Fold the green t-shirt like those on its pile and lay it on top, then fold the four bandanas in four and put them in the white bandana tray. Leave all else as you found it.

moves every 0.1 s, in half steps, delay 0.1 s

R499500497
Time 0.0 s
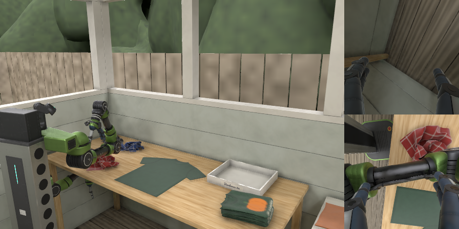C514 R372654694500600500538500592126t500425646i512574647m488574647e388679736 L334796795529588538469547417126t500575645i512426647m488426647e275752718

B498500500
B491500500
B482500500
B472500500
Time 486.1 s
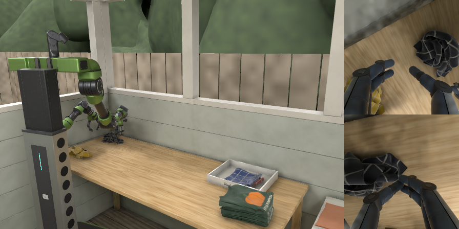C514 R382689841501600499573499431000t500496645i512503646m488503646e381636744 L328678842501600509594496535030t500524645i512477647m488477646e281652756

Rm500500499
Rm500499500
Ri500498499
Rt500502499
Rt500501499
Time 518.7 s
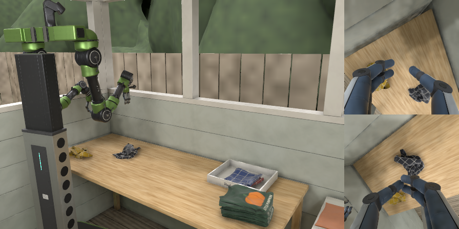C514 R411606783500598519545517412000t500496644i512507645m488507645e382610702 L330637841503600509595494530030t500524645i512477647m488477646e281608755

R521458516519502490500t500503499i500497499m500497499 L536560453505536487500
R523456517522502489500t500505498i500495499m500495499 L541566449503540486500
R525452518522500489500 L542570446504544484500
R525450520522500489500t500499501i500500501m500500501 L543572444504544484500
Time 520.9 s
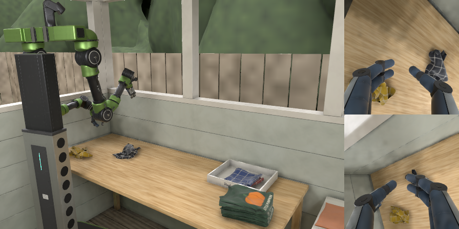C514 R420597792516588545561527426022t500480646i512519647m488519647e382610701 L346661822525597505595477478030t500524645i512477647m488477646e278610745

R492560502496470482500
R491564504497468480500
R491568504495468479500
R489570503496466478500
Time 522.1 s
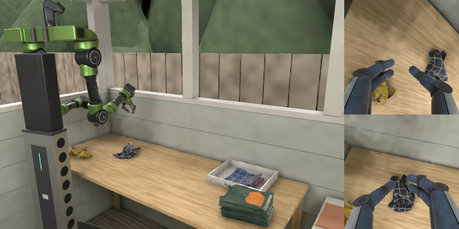C514 R415629795520585549595495469024t500479646i512520647m488520647e377611695 L346661822525597505595477478030t500524645i512477647m488477646e278610745

R481594510487456473500
R480596512487456473500
R478596511487454473500
R477594513487454473500
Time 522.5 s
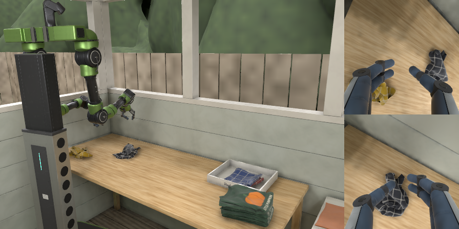C514 R413644797522585548598479492024t500479646i512520647m488520647e377611696 L346661822525597505595477478030t500524645i512477647m488477646e278610745

R477592513487456473500
R479588514487456473500
R479584514487458473500
R480578512487458473500
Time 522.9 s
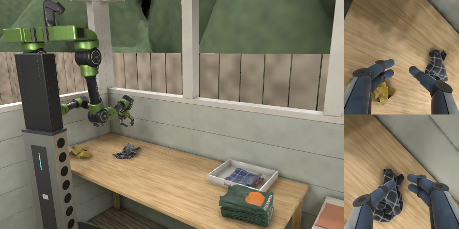C514 R409660800523585547591464520024t500479646i512520647m488520647e378611699 L346661822525597505595477478030t500524645i512477647m488477646e278610745

R480574512486460475500
R480566512488462476500
R484558514489462478500
R484550514489464478500
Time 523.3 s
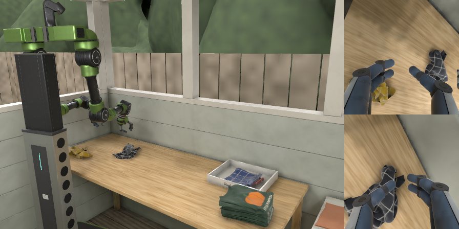C514 R406671802525585547579454541024t500479646i512520647m488520647e378610703 L346661822525597505595477478030t500524645i512477647m488477646e278610745

R485544515488466480500
R488540519488468480500
R490538519490468481500
R492536519491470482500
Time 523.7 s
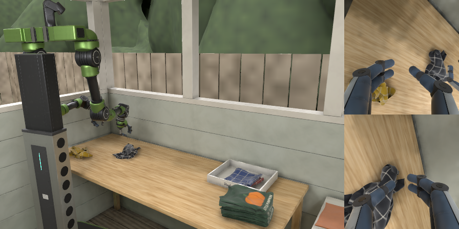C514 R405677805525585546566450556024t500479646i512520647m488520647e378609707 L346661822525597505595477478030t500524645i512477647m488477646e278610745

R493538517491470484500
R496540516491472484500
R499546515492474485500
R500556513495482488500
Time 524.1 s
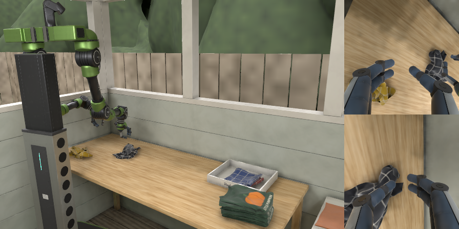C514 R404683808526585546551448568024t500479646i512520647m488520647e379608712 L346661822525597505595477478030t500524645i512477647m488477646e278610745

R501562512495488493500
R501550507497494496500
hold
hold
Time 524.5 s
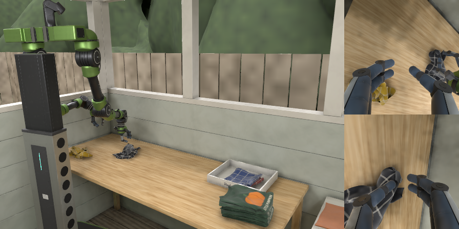C514 R404692810526585546542447574024t500479646i512520647m488520647e379606718 L346661822525597505595477478030t500524645i512477647m488477646e278610745

hold
hold
hold
R502512501
R504524502
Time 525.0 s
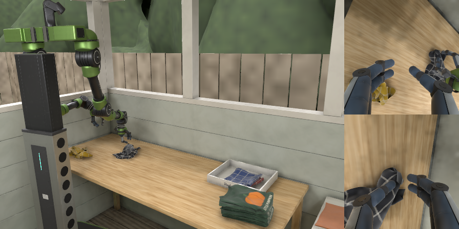C514 R404693810526585546542447574024t500479646i512520647m488520647e380606719 L346661822525597505595477478030t500524645i512477647m488477646e278610745

R505530503
R507530504
R509522509
R511516513
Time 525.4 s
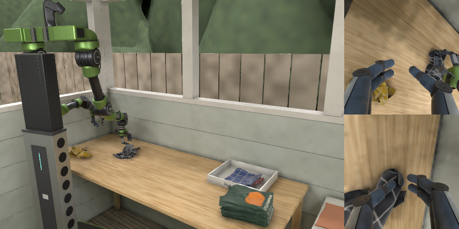C514 R405697811526585546542447574024t500479646i512520647m488520647e380605722 L346661822525597505595477478030t500524645i512477647m488477646e278610745

R513512514
R514506516
R514504516
R514502516
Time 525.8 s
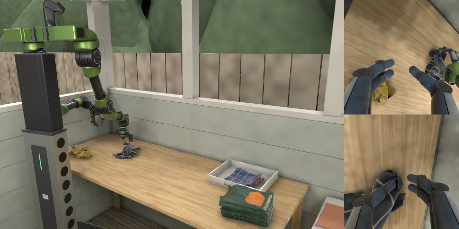C514 R407699813526585546542447574024t500479646i512520647m488520647e382603726 L346661822525597505595477478030t500524645i512477647m488477646e278610745

R510500512
hold
hold
hold
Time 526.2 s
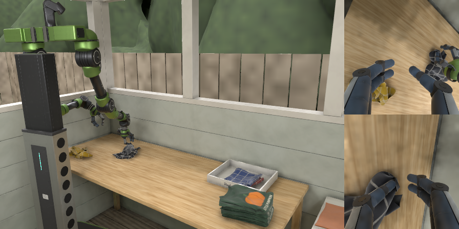C514 R408699816526585546542447574024t500479646i512520647m488520647e383601730 L346661822525597505595477478030t500524645i512477647m488477646e278610745

R500504496t500505500i500495500m500495500
R501508494t500506500m500494500
R501510494i500495500m500494500
R499508493t500506500i500494500m500494500
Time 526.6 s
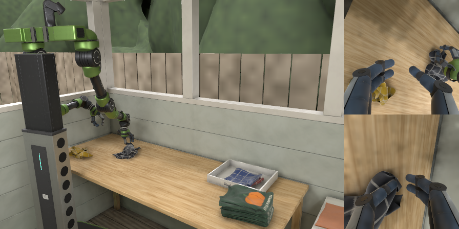C514 R409700815526585546542447574015t500483646i512516647m488516647e383601730 L346661822525597505595477478030t500524645i512477647m488477646e278610745

R497506494t500506500i500494500m500494500
R495504493t500506500i500494500m500494500
R495504493t500506500i500494500m500493500
R495504493t500506500i500494500m500493500
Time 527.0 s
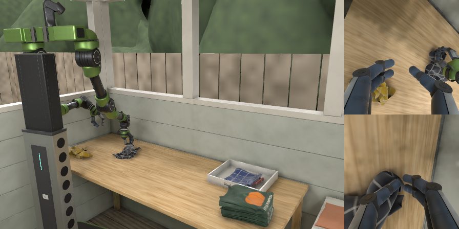C514 R408701815526585546542447574002t500490646i512510647m488509647e383601730 L346661822525597505595477478030t500524645i512477647m488477646e278610745

R498504492t500506500i500494500m500493500
R497504494t500507499i500493499m500493499
R497504494t500505498i500496498m500495498
R497504494t500510496i500492497m500491496
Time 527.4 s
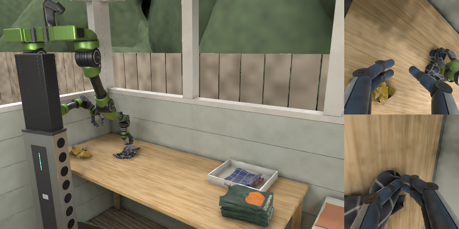C514 R408702814526585546542447574000t500491648i512508649m488507649e383601729 L346661822525597505595477478030t500524645i512477647m488477646e278610745

Rt500513494i500489495m500488495
Rt500514494i500488495m500487495
hold
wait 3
R498482495
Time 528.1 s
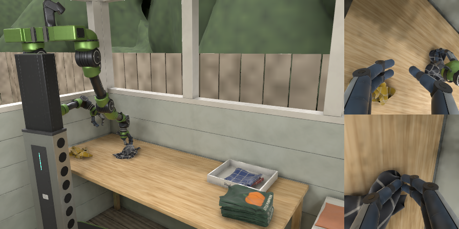C514 R407702813526585546542447574000t500491647i512508648m488506649e383602728 L346661822525597505595477478030t500524645i512477647m488477646e278610745

R496464491
R494442486
R494430481
R494428481
